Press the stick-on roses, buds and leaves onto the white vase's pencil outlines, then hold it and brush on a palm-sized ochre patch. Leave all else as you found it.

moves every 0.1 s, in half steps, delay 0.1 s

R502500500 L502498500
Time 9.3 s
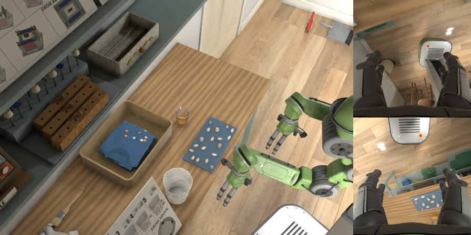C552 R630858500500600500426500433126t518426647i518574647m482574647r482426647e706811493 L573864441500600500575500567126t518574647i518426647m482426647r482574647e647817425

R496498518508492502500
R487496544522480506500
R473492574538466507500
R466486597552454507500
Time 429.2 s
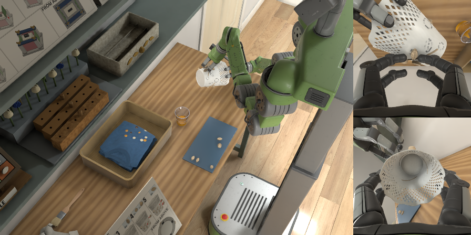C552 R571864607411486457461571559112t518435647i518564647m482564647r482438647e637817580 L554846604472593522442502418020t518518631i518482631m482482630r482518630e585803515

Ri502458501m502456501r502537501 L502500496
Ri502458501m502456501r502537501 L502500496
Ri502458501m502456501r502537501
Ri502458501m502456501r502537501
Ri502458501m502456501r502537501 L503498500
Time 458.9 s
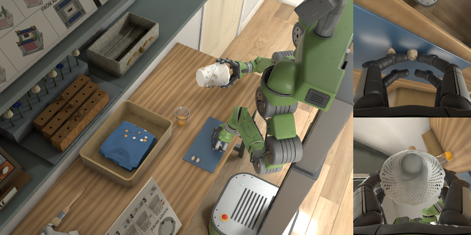C552 R571864606411486457511586451112t518435647i518564647m482564647r482438647e637816581 L562900520466594502494500400016t518516631i518484632m482488631r482512631e598819447

Ri502458501m502457501r502536501 Lt500502499m500505500r500495500
Ri502458501m502457501r502536501 Lm500505500r500495500
Ri502457501m502457501r502536501 Lt500498499m500501499r500499499
Ri502457501m502457501r502536501 Lt500495499i500505498m500504497r500496497
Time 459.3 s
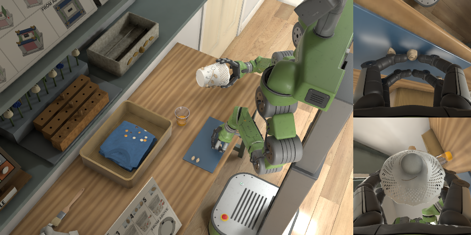C552 R571864606411486457511586451112t518435647i518564647m482564647r482438647e637816581 L562900520466594502494500400018t518517630i518484630m482493631r482507631e598819447

Ri502457501m502457501r502536501 Lt500492497i500510495m500508494r500492494
Ri502458501m502457501r502536501 Lt500493497i500511495m500509494r500491494
Ri502458501m502457501r502536501 Li500512494
Ri502457501m502457501r502536501 L502498499t500491496i500514494m500510495r500490495
Ri502457501m502457501r502536501 L502496499i500514493
Ri502457501m502457501r502536501 L500494497
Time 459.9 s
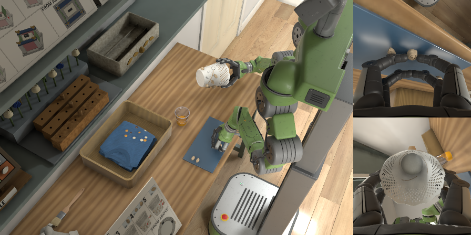C552 R571864606411486457511586451112t518435647i518564647m482564647r482438647e637816581 L562900520466594501494500400015t518515631i518484631m482494629r482506629e598819447

Ri502458501m502457501r502536501 L500492497
Ri502458501m502457501r502536501 L502488499
Ri502457501m502457501r502536501 L501472507500502500500
Ri502457501m502457501r502536501 L500446521500508500500
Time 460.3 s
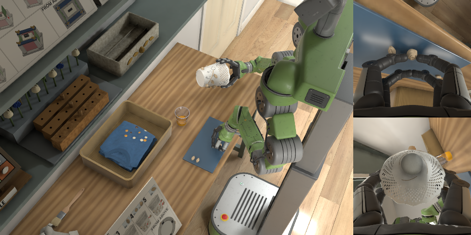C552 R571864606411486457511586451112t518435647i518564647m482564647r482438647e637816581 L562897521466594502494499400015t518515631i518484631m482494630r482506630e598818447

Ri502457501m502457501r502536501 L501428544500516500500
Ri502458501m502457501r502536501 L499420567500524500500
Ri502458501m502457501r502536501 L499418585499528498500
Ri502457501m502457501r502536501 L500420589497530500500
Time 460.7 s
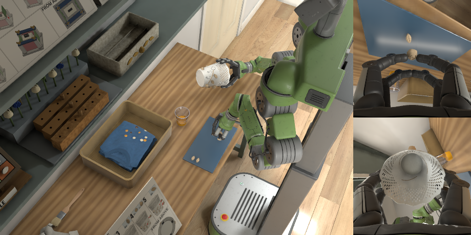C552 R571864606411486457511586451112t518435647i518564647m482564647r482438647e637816581 L562883531466594506481500402015t518515631i518484631m482494630r482506630e597816450

Ri502457501m502457501r502536501 L498420591497532500500
Ri502457501m502457501r502536501 L497422589499532498500
Ri502457501m502457501r502536501 L497420589500532497500
Ri502457501m502457501r502536501 L497420589500532497500
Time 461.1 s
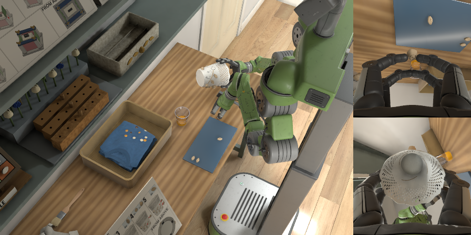C552 R571864607411486457511586451112t518435647i518564647m482564647r482438647e637816581 L562865552470595512457498410015t518515631i518484631m482494630r482506630e594814469

Ri502457501m502457501r502536501 L497422589500532497500
Ri502457501m502457501r502536501 L495424590502532499500
Ri502457501m502457501r502536501 L494426595502534499500
Ri502457501m502457501r502536501 L492430596502536499500
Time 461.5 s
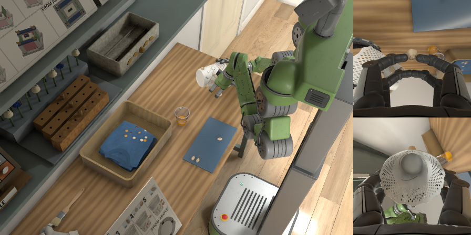C552 R571864607411486457511586451112t518435647i518564647m482564647r482438647e637816581 L560850572475595519438499422015t518515631i518484631m482494630r482506630e590809486

Ri502457501m502457501r502536501 L492438599503538500500
Ri502457501m502457501r502536501 L490446603504540502500
Ri502457501m502457501r502536501 L489462604506540500500
Ri502457501m502457501r502536501 L487484600506540500500
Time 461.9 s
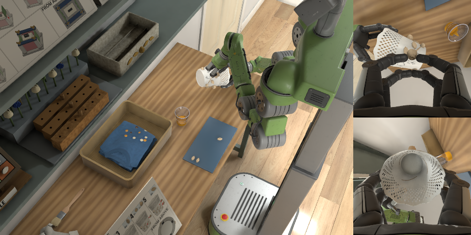C552 R571864607411486457511586451112t518435647i518564647m482564647r482438647e637816581 L559840591480595525421499439015t518515631i518484631m482494630r482506630e587804500

Ri502457501m502457501r502536501 L491506579506534500500
Ri502457501m502457501r502536501 L495518546504522502500
Ri502457501m502457501r502536501 L499520517
Ri502457501m502457501r502536501 L500514500503504500500
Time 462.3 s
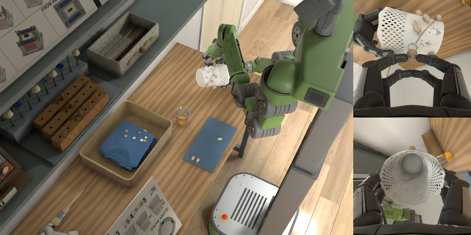C552 R571864607411486457511586451112t518435647i518564647m482564647r482438647e637816581 L557842606485594530410500456015t518515631i518484631m482494630r482506630e583800513

Ri502457501m502457501r502536501 L500506497
Ri502457501m502457501r502536501
Ri502457501m502457501r502536501
Ri502457501m502457501r502536501
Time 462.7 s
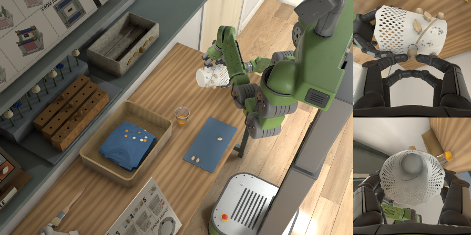C552 R571864606411486457511586451112t518435647i518564647m482564647r482438647e637816581 L557843606486594531410501457015t518515631i518484631m482494630r482506630e583801513

Ri502457501m502457501r502536501
Ri502457501m502457501r502536501 L502504496
Ri502457501m502457501r502536501 L500512494
Ri502457501m502457501r502536501 L500518494
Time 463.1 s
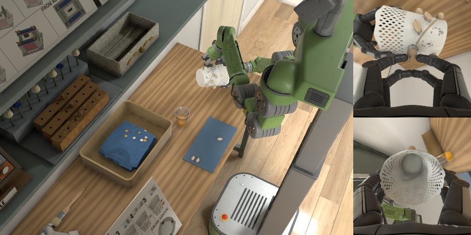C552 R571864607411486457511586451112t518435647i518564647m482564647r482438647e637816581 L557844606486594531410501457015t518515631i518484631m482494630r482506630e583801512

Ri502457501m502457501r502536501 L500514494
Ri502457501m502457501r502536501
Ri502457501m502457501r502536501 L502502499
Ri502457501m502457501r502536501
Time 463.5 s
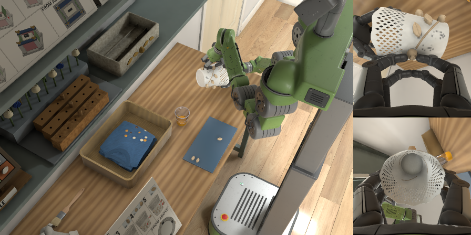C552 R571864607411486457511586451112t518435647i518564647m482564647r482438647e637816581 L557846606486594531410501457015t518515631i518484631m482494630r482506630e583802512

Ri502457501m502457501r502536501
Ri502457501m502457501r502536501 L502498496
Ri502457501m502457501r502536501 Lt500496497i500507496m500505497r500494497
Ri502457501m502457501r502536501 Lt500500499i500501500m500501500r500499500
Ri502457501m502457501r502536501 Lt500501500i500499500m500499500r500501500
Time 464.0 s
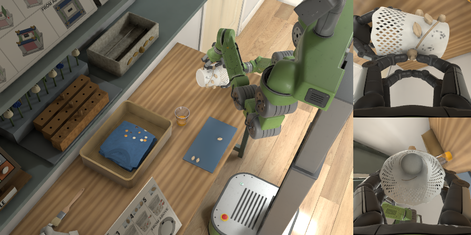C552 R571864607411486457511586451112t518435647i518564647m482564647r482438647e637816581 L557846606486594531410501457015t518515631i518484631m482494630r482506630e583802512

Ri502457501m502457501r502536501 Lt500502500i500498500m500498500r500502500
Ri502457501m502457501r502536501 Lt500503500i500497500m500498499r500502499
Ri502457501m502457501r502536501 Lt500503500i500496500m500497500r500503500
Ri502457501m502457501r502536501 L500490497t500507500i500492500m500488500r500513500
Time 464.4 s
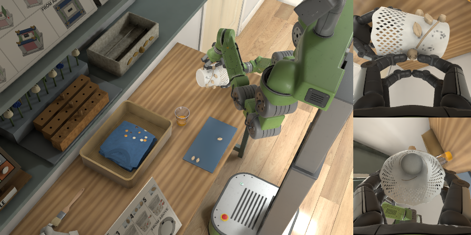C552 R571864607411486457511586451112t518435647i518564647m482564647r482438647e637816581 L557846606486594531410501457019t518517631i518482631m482492630r482508630e583802512

Ri502457501m502457501r502536501 L500478500t500505500m500487501r500513501
Ri502457501m502457501r502536501 L490476498i500497499
Ri502457501m502457501r502536501 L477486491i500501499r500505500
Ri502457501m502457501r502536501 L474498488
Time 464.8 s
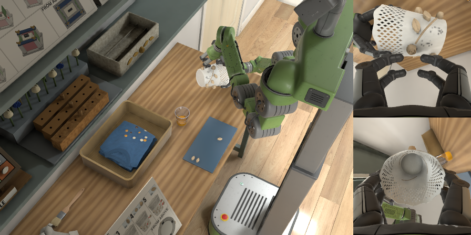C552 R571864607411486457511586451112t518435647i518564647m482564647r482438647e637816581 L556843606486594531410501457031t518523631i518476631m482480631r482520631e583801513

Ri502457501m502457501r502536501 L485504492t500499500m500499500r500501500
Ri502457501m502457501r502536501 L498506494
Ri502457501m502457501r502536501 L502508496
Ri502457501m502457501r502536501
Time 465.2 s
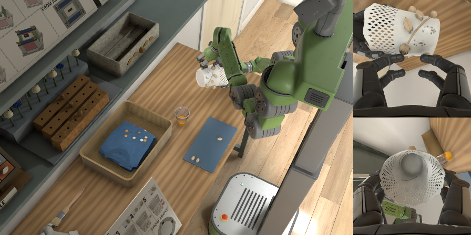C552 R571864606411486457511586451112t518436647i518564647m482564647r482438647e637816581 L553844605486594531410501457028t518522631i518478630m482478631r482522631e582802512

Ri502457501m502457501r502536501 L502504496
Ri502457501m502456501r502536501 L500498497i500500501
Ri502457501m502456501r502536501 L500492497
Ri502457501m502457501r502536501 L507490499
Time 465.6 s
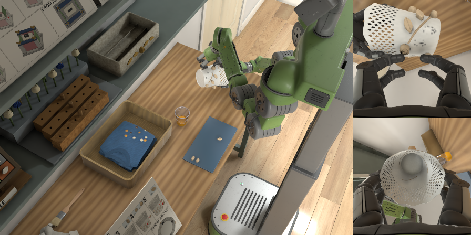C552 R571864607411487457511586451112t518436647i518564647m482564647r482438647e637816581 L553844605486594531410501457028t518522631i518478630m482478631r482522631e582802512

Ri502457501m502457501r502536501 L518494503
Ri502457501m502457501r502536501 L519504504
Ri502457501m502457501r502536501 L513516502
Ri502457501m502457501r502536501 L504516499
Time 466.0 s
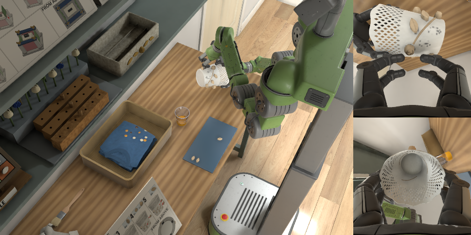C552 R571864607411486457511586451112t518435647i518564647m482564647r482438647e637816581 L556844606486594531410500457028t518522631i518478631m482478631r482522631e583801513

Ri502457501m502457501r502536501 L500510497
Ri502457501m502457501r502536501
Ri502457501m502457501r502536501
Ri502457501m502457501r502536501
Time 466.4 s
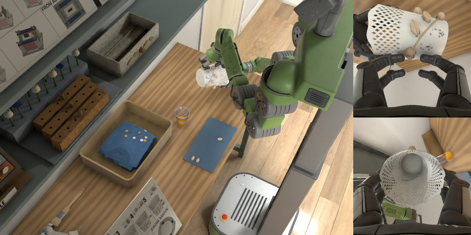C552 R571864607411486457511586451112t518435647i518564647m482564647r482438647e637816581 L556846606486594531410501457028t518522631i518478631m482478631r482522631e583802513

Ri502457501m502457501r502536501
Ri502457501m502457501r502536501
Ri502457501m502457501r502536501 L500496494
Ri502457501m502457501r502536501 L499496493
Ri502457501m502457501r502536501 L498496494500498500500
Ri502457501m502457501r502536501 L498498494
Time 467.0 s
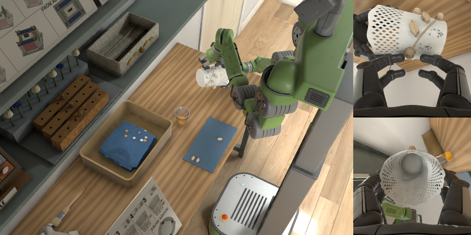C552 R571864607411486457511586451112t518435647i518564647m482564647r482438647e637816581 L555846605486594531410501457028t518522631i518478631m482478631r482522631e583802512

Ri502457501m502457501r502536501
Ri502457501m502457501r502536501
Ri502457501m502457501r502536501
Ri502457501m502457501r502536501
Ri502457501m502457501r502536501
Ri502457501m502457501r502536501
Ri502457501m502457501r502536501
Ri502457501m502457501r502536501
Ri502457501m502457501r502536501 Li500501499
Ri502457501m502457501r502536501
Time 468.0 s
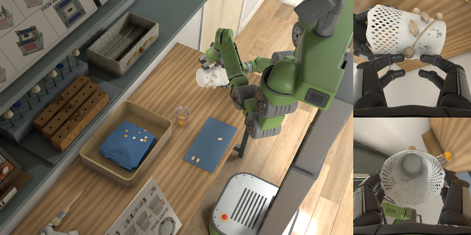C552 R571864606411487457511586451112t518436647i518564647m482564647r482438647e637816581 L555846605486594531410501456029t518522631i518478631m482478631r482522631e583802512

Ri502457501m502457501r502536501
Ri502457501m502457501r502536501
Ri502457501m502457501r502536501 Li500500501
Ri502457501m502457501r502536501
Ri502457501m502457501r502536501 L504498499
Ri502457501m502457501r502536501
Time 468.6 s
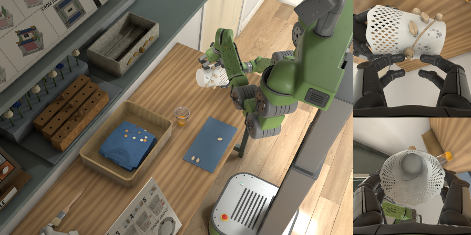C552 R571864607411486457511586451112t518435647i518564647m482564647r482438647e637816581 L555846605486594531410501456028t518522631i518478631m482478631r482522631e583802512

Ri502457501m502457501r502536501
Ri502457501m502457501r502536501
Ri502457501m502457501r502536501 L498498494
Ri502457501m502457501r502536501
Ri502457501m502457501r502536501
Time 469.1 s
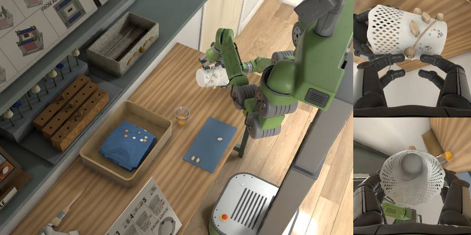C552 R571864607411486457511586451112t518435647i518564647m482564647r482438647e637816581 L555846605486594531410500456028t518522631i518478631m482478631r482522631e583802512

Ri502457501m502457501r502536501
Ri502457501m502457501r502536501
Ri502457501m502457501r502536501
Ri502457501m502457501r502536501 L500498497
Ri502457501m502457501r502536501
Ri502457501m502457501r502536501
Ri502457501m502457501r502536501
Ri502457501m502457501r502536501 L503496497
Ri502457501m502457501r502536501 L507492499
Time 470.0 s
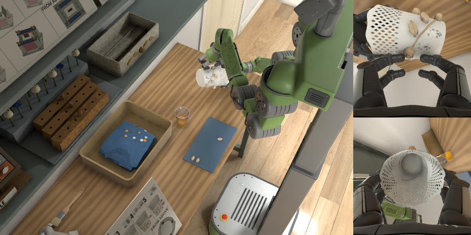C552 R571864607411486457511586451112t518435647i518564647m482564647r482438647e637816581 L555846605486594531410501456028t518522631i518478631m482478631r482522631e583802512

Ri502457501m502457501r502536501 L515486506
Ri502457501m502457501r502536501 L527482514
Ri502457501m502457501r502536501 L527484514
Ri502457501m502457501r502536501 L516494507
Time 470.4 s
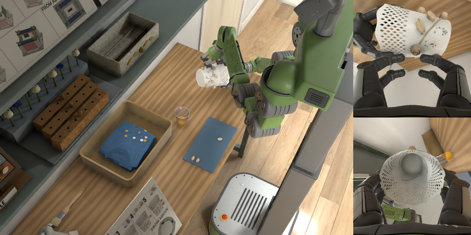C552 R571864607411486457511586451112t518435647i518564647m482564647r482438647e637816581 L559843608486594531410500456028t518522631i518478631m482478631r482522631e584800514

Ri502457501m502457501r502536501 L506504500
Ri502457501m502457501r502536501 L500508497
Ri502457501m502457501r502536501 L499506496
Ri502457501m502457501r502536501
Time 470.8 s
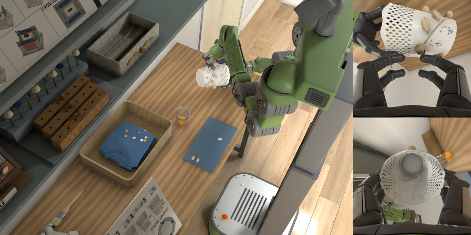C552 R571864606411486457511586451112t518436647i518564647m482564647r482438647e637816581 L560844608486594531410500456028t518522631i518478631m482478631r482522631e584800515

Ri502457501m502457501r502536501 L502498496
Ri502457501m502457501r502536501 L502492496
Ri502457501m502457501r502536501 L495490491
Ri502457501m502457501r502536501 L486494486
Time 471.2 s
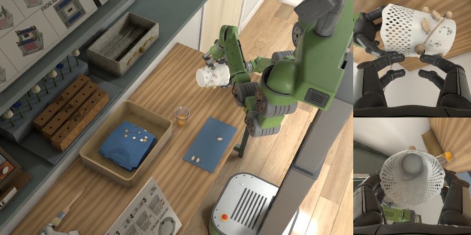C552 R571864607411486457511586451112t518435647i518564647m482564647r482438647e637816581 L559843608486594531410500456028t518522631i518478631m482478631r482522631e584800514

Ri502457501m502457501r502536501 L484504485
Ri502457501m502457501r502536501 L491514489
Ri502457501m502457501r502536501 L499516496
Ri502457501m502457501r502536501
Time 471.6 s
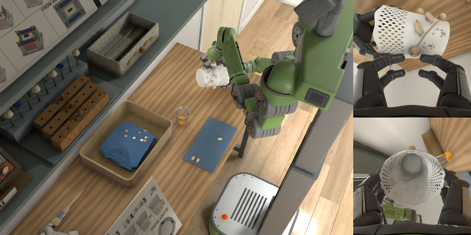C552 R571864606411486457511586451112t518435647i518564647m482564647r482438647e637816581 L557846606486594531410501456028t518522631i518478631m482478631r482522631e583802513

Ri502457501m502457501r502536501 L503502497
Ri502457501m502457501r502536501
Ri502457501m502457501r502536501
Ri502457501m502457501r502536501
Ri502457501m502457501r502536501
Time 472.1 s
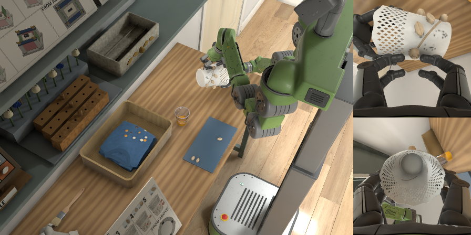C552 R571864607411486457511586451112t518435647i518564647m482564647r482438647e637816581 L557846606486594531410501456028t518522631i518478631m482478631r482522631e584802513

Ri502457501m502457501r502536501
Ri502457501m502457501r502536501 L504498499
Ri502457501m502457501r502536501 L507496499
Ri502457501m502457501r502536501
Ri502457501m502457501r502536501
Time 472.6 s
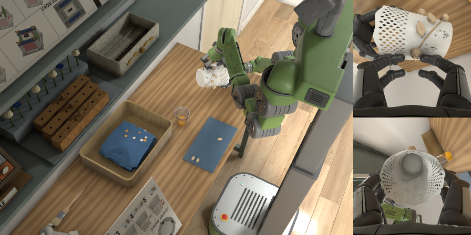C552 R571864607411486457511586451112t518435647i518564647m482564647r482438647e637816581 L558846606486594531410501456028t518522631i518478631m482478631r482522631e584802513

Ri502457501m502457501r502536501
Ri502457501m502457501r502536501
Ri502457501m502457501r502536501
Ri502457501m502457501r502536501
Ri502457501m502457501r502536501
Ri502457501m502457501r502536501
Ri502457501m502457501r502536501 L500496497
Ri502457501m502457501r502536501 L496492495
Ri502457501m502457501r502536501 L487486490
Ri502457501m502457501r502536501 L473482481
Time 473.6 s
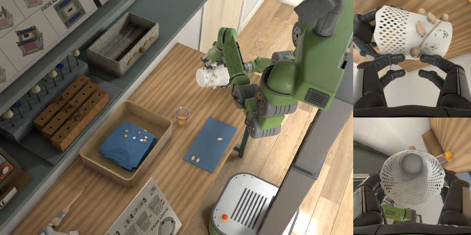C552 R571864607411486457511586451112t518435647i518564647m482564647r482438647e637816581 L558845606486594531410500456028t518522631i518478631m482478631r482522631e584802513

Ri502457501m502457501r502536501 L472486479
Ri502457501m502457501r502536501 L483496486
Ri502457501m502457501r502536501 L496504495498502501500
Ri502457501m502457501r502536501 L502506499
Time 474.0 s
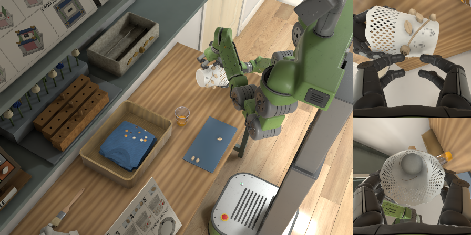C552 R571864606411486457511586451112t518435647i518564647m482564647r482438647e637816581 L553843604486594531410501456028t518522631i518478631m482478631r482522631e582801511

Ri502457501m502457501r502536501 L502506499500500500500
Ri502457501m502457501r502536501 Li500499500
Ri502457501m502457501r502536501 L502498496
Ri502457501m502457501r502536501 L502492496
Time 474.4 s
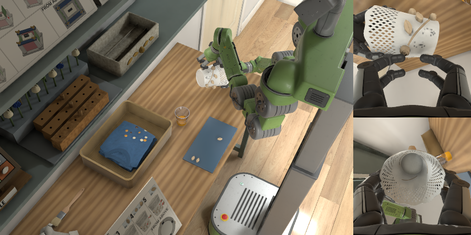C552 R571864607411487457511586451112t518436647i518564647m482564647r482438647e637816581 L553844604486594531410500457027t518522631i518479630m482478631r482522631e582801512

Ri502457501m502457501r502536501 L507490499
Ri502457501m502457501r502536501 L516494507
Ri502457501m502457501r502536501 L519504507
Ri502457501m502457501r502536501 L513516502
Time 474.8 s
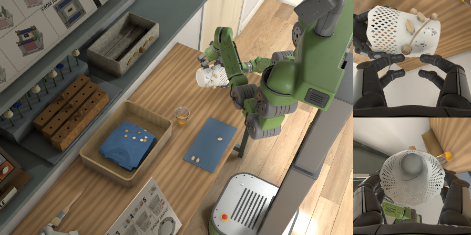C552 R571864606411486457511586451112t518435647i518564647m482564647r482438647e637816581 L555843605486594531410500457028t518522631i518478630m482478631r482522631e583801513

Ri502457501m502457501r502536501 L503518497
Ri502457501m502457501r502536501
Ri502457501m502457501r502536501
Ri502457501m502457501r502536501
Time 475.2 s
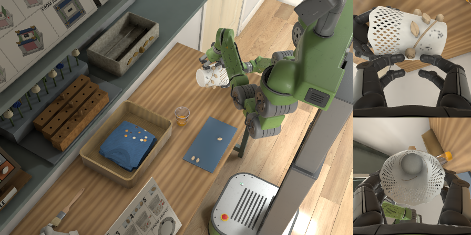C552 R571864607411486457511586451112t518435647i518564647m482564647r482438647e637816581 L556846605486594531410500457028t518522631i518478630m482478631r482522631e583802512

Ri502457501m502457501r502536501
Ri502457501m502457501r502536501
Ri502457501m502457501r502536501
Ri502457501m502457501r502536501
Ri502457501m502457501r502536501 L498498494
Ri502457501m502457501r502536501 L495498494
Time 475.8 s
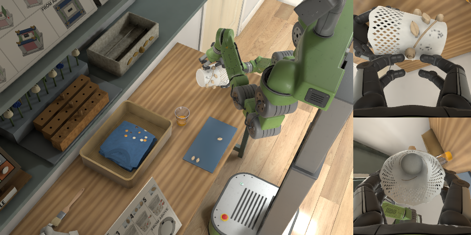C552 R571864607411486457511586451112t518435647i518564647m482564647r482438647e637816581 L556846605486594531410500457028t518522631i518478630m482478631r482522631e583802512

Ri502457501m502457501r503536501
Ri502457501m502457501r503536501
Ri502457501m502457501r503536501
Ri502457501m502457501r503536501
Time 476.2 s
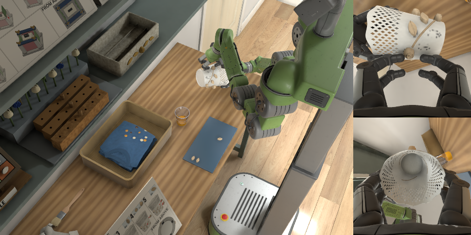C552 R571864607411486457511586451112t518435647i518564647m482564647r482438647e637816581 L555846605486594531410500457028t518522631i518478630m482478631r482522631e583802512

Ri502457501m502457501r503536501
Ri502457501m502457501r503536501
Ri502457501m502457501r503536501
Ri502457501m502457501r503536501
Ri502457501m502457501r503536501 L502496496
Ri502457501m502457501r503536501 L504492499
Ri503457501m502457501r503536501 L515486506
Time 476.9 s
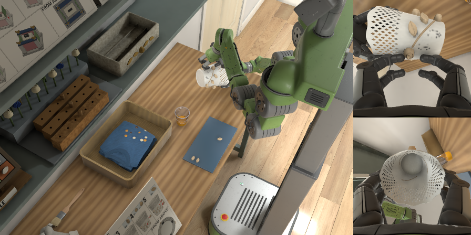C552 R571864607411486457511586451112t518435647i518564647m482564647r482438647e637816581 L555846605486594531410500457028t518522631i518478630m482478631r482522631e583802512

Ri503457501m503457501r503536501 L529480512
Ri503457501m503457501r503536501 L530484514
Ri503457501m503457501r503536501 L518494509
Rt498526503i503457501m503457501r503536501 L506504500
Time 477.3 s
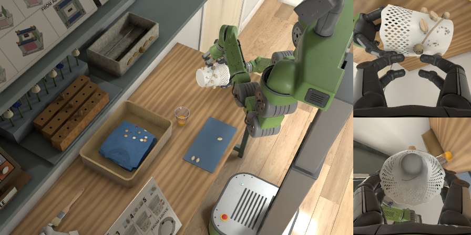C552 R571864607411486457511586451112t518435647i518564647m482564647r482438647e637816581 L560843608486594531410500457028t518522631i518478630m482478631r482522631e584800514

Ri503457501m503457501r503536501 L499508496
Ri503457501m503457501r503536501 L499506496
Rt499526503i502457501m502457501r502536501
Ri502457501m502457501r502536501 L502498496
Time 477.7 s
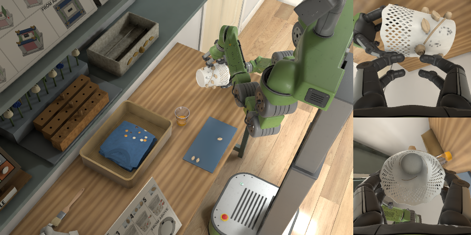C552 R571864606411487457511586451112t518436647i518564647m482564647r482438647e637816581 L560844608486594531410500457028t518521630i518478630m482478631r482522631e584800514

Ri502457501m502457501r502536501 L502492496
Ri502457501m502457501r502536501 L494492492
Ri502457501m502457501r502536501 L484494487t500501500
Ri502457501m502457501r502536501 L483504486
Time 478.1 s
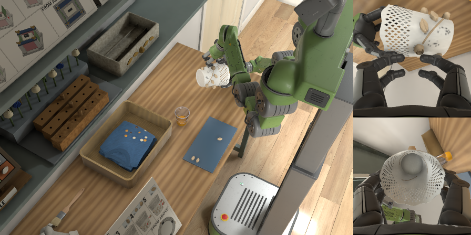C552 R571864607411486457511586451112t518435647i518564647m482564647r482438647e637816581 L559843607486594531410500457028t518522631i518478630m482478631r482522631e584800514

Ri502457501m502457501r502536501 L491514489
Ri502457501m502457501r502536501 L499518496
Ri502457501m502457501r502536501
Ri502457501m502457501r502536501
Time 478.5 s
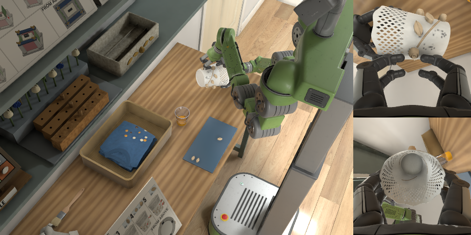C552 R571864606411486457511586451112t518435647i518564647m482564647r482438647e637816581 L557846606486594531410500457029t518523631i518478630m482478631r482522631e583801513

Ri502457501m502457501r502536501 L502498496
Ri502457501m502457501r502536501
Ri502457501m502457501r502536501
Ri502457501m502457501r502536501
Ri502457501m502457501r502536501 L503498497
Ri502457501m502457501r502536501 L507498499
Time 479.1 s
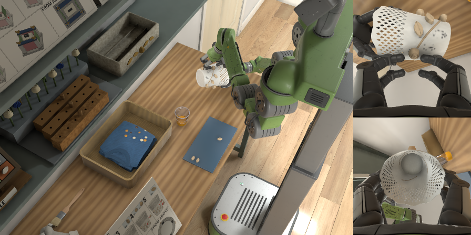C552 R571864606411486457511586451112t518435647i518564647m482564647r482438647e637816581 L557846606486594531410500457029t518523631i518478630m482478631r482522631e583802513

Ri502457501m502457501r502536501 L507498499
Ri502457501m502457501r502536501 L504496499
Ri502457501m502457501r502536501 L503496497
Ri502457501m502457501r502536501
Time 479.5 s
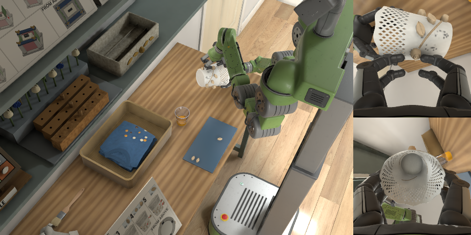C552 R571864607411486457511586451112t518435647i518564647m482564647r482438647e637816581 L558846607486594531410500457029t518523631i518478630m482478631r482522631e584801513

Rt500526503i502457501m502457501r502536501
Ri502457501m502457501r502536501
Ri502457501m502457501r502536501
Ri502457501m502457501r502536501
Ri502457501m502457501r502536501
Ri502457501m502457501r502536501 L499496496
Ri502457501m502457501r502536501 L496492495
